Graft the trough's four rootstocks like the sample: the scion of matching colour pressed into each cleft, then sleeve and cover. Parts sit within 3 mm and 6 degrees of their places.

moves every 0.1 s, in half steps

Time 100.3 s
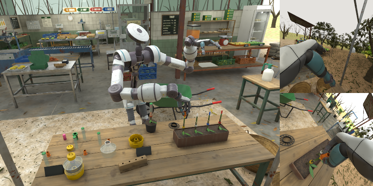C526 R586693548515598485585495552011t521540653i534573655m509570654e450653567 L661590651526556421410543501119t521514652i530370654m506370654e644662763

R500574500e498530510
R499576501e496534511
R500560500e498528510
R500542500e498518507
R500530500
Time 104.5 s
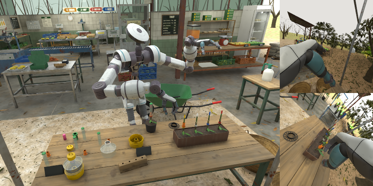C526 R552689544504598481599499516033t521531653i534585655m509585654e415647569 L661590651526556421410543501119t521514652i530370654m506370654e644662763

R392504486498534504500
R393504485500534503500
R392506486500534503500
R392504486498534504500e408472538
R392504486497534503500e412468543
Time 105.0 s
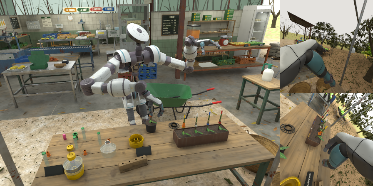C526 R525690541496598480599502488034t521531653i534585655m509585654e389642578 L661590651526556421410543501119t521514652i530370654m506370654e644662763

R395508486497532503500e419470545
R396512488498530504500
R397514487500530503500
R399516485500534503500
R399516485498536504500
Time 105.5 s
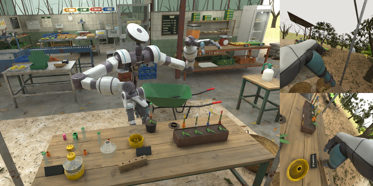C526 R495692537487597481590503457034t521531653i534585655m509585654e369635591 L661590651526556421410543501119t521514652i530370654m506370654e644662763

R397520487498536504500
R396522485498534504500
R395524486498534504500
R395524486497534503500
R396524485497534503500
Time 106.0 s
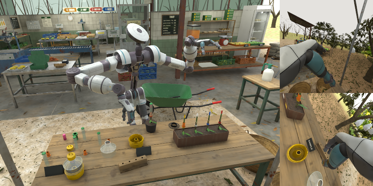C526 R466698534479597485572504430034t521531653i534585655m509585654e354626604 L661590651526556421410543501119t521514652i530370654m506370654e644662763

R396524485498534504500
R393524485498534504500
R393524485498534504500
R393524485498534504500
R395524486497534503500
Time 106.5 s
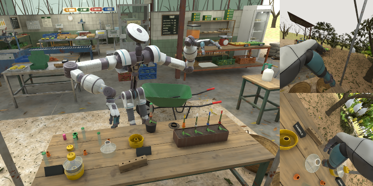C526 R438704530473596491547505412034t521531653i534585655m509585654e346617615 L661590652526556421410543501119t521514652i530370654m506370654e644662763

R393524485497534503500e481480533
R395524484498534504500
R395524484498534504500
R395520484498534504500
R393524485498534504500
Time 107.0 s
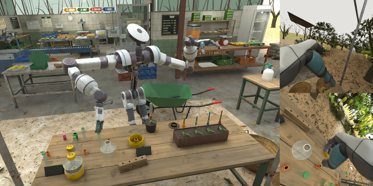C526 R412710526469595497520504402034t521531653i534585655m509585654e342611622 L661589652526556421410543501119t521514652i530370654m506370654e645662763

R395526486497534503500
R393524485497532503500
R393524485498532504500
R395524484498534504500
R395524484498534504500
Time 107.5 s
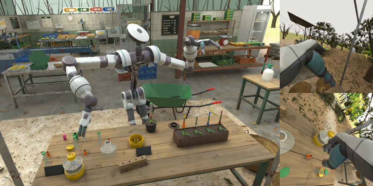C526 R381717523468594507486502401034t521531653i534585655m509585654e341608625 L661590652526556421410543501119t521514652i530370654m506370654e645662763

R398524484498536504500
R403524487497536503500e502514493
R407528486497534503500e502514493
R407530486498530504500e505516488
R404542488498526504500e508520482
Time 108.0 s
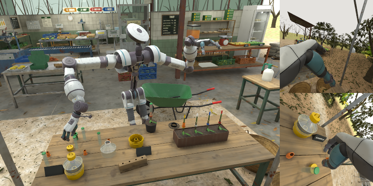C526 R355724519469594516456501410034t521531653i534585655m509585654e341611623 L661590652526556421410543501119t521514652i530370654m506370654e644662763

R402542485498526504500
R402550485498528504500
R402552485498528504500
R405552486497528503500
R403552487497530503500
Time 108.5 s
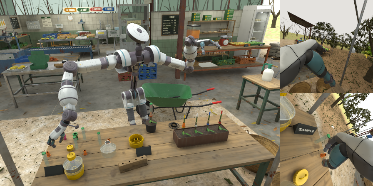C526 R329736516472593522435498424034t521531653i534585655m509585654e345618617 L661590651526556421410543501119t521514652i530370654m506370654e644662763

R409552487497530503500
R414548488498526504500
R435536490498520504500
R457524493498512504500
R480512496497506503500
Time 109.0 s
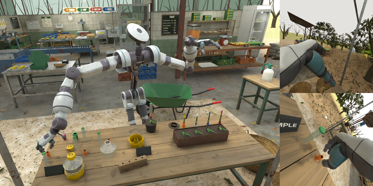C526 R310747513476593527420496440033t521531653i534585655m509585654e351629609 L661590651526556421410543501119t521514652i530370654m506370654e644662763

R494504500499502501500
hold
hold
hold
hold
R501502499
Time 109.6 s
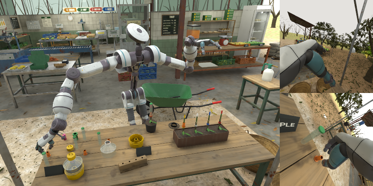C526 R309747513475593526420495441033t521531653i534585655m509585654e351630609 L661590651526556421410543501119t521514652i530370654m506370654e644662763

hold
hold
R499500499
hold
hold
R499514501
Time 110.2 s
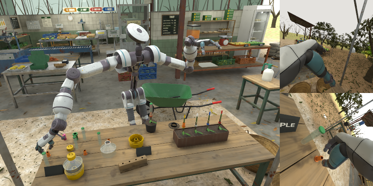C526 R309748513475593526420495441033t521531653i534585655m509585654e351630608 L661590651526556421410543501119t521514652i530370654m506370654e644662763

R499526501
R500540503
R499542501t500501500i500498500m500498500
R499538501t500505500i500495500m500495500
R500528500
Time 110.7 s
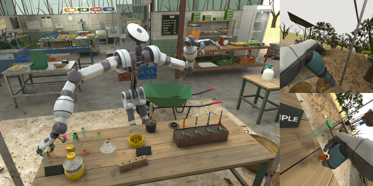C526 R308757514476593526420496441031t521532653i534583655m509583654e354636606 L661590651526556421410543501119t521514652i530370654m506370654e644662763

R499516501i500495500m500495500
Rt500503500i500495500m500495500
Rt500503500i500495500m500495500
Rt500504500i500495500m500495500
Rt500504500i500495500m500495500
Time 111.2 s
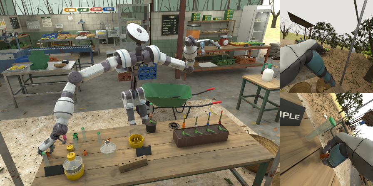C526 R308759514475593526420495441017t521538653i534575655m509576654e355637605 L661590652526556421410543501119t521514652i530370654m506370654e644662763

Rt500504500i500495500m500495500
Rt501500500i500499500m500499500
Rt501505499i499498499m499499499
R501498499t501510497i499497498m499497498
R503484500t501513496i499495498m499495497
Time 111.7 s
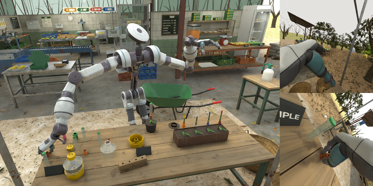C526 R308759514475593526420495441013t522540653i534573655m509573654e355637605 L661590651526556421410543501119t521514652i530370654m506370654e644662763

R506466500501498499500t501511497
R524446503501494499500t501511497i499493498m500494498
R546436507500488500500
R572434512500482500500
R587438514500480500500m500495498
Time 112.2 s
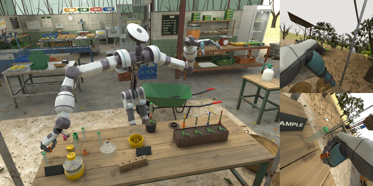C526 R317745515473593524425495434011t522541653i534573654m509573654e349625611 L661590651526556421410543501119t521514652i530370654m506370654e644662763

R594442513501478499500
R594444513501478499500
R594442513501478499500e480470531
R595444514501478499500e483476529
R600446513501478499500
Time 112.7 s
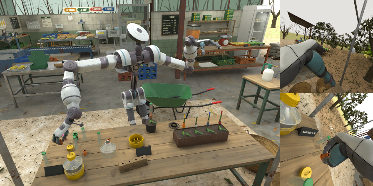C526 R342730518469593518440495421011t522541653i534573654m509573654e343615620 L661590651526556421410543501119t521514652i530370654m506370654e644662763

R600452516501480499500
R597460513501480499500
R594466513501478499500
R594472513501474499500
R598474515501470499500
